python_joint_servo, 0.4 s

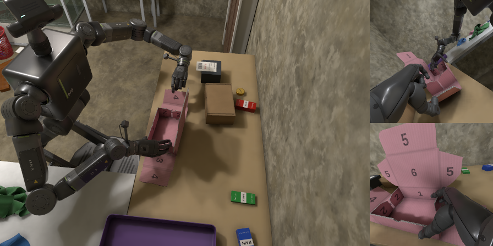R joints 33 46 -51 120 31 -42 80, 452 -57 64, 8 72 -69, 100 -3 8, 96, tips 15 -9 124, 22 100 126, 12 109 123, -14 99 121, -28 96 107. L joints 51 58 -57 80 147 -70 -93, 455 227 89, 2 -61 -79, -3 79 -61, 34, tips 16 -13 109, 15 -81 111, 6 -44 74, -10 -41 66, -21 -39 60. Torso joints 270. Base. Camera 715 -625 1053, -14 57 -81, 97 25 1
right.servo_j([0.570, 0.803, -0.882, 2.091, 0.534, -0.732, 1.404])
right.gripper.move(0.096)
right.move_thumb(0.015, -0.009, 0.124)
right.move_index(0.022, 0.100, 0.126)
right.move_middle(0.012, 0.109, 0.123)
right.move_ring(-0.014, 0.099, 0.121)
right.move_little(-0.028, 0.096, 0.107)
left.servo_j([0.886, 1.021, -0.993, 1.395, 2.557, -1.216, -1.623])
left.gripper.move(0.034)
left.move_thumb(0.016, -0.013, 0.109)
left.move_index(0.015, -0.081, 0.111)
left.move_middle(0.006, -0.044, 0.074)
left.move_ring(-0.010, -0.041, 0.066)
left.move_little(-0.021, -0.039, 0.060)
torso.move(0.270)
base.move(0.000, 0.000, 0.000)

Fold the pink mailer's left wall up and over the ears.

right.servo_j([0.575, 0.799, -0.893, 2.074, 0.567, -0.743, 1.406])
right.gripper.move(0.086)
right.move_thumb(0.015, -0.008, 0.124)
right.move_index(0.021, 0.100, 0.126)
right.move_middle(0.004, 0.102, 0.126)
right.move_ring(-0.013, 0.096, 0.121)
right.move_little(-0.028, 0.098, 0.106)
left.servo_j([1.005, 0.972, -1.021, 1.593, 2.461, -1.039, -1.373])
left.gripper.move(0.033)
left.move_thumb(0.016, -0.014, 0.110)
left.move_ring(-0.010, -0.040, 0.065)
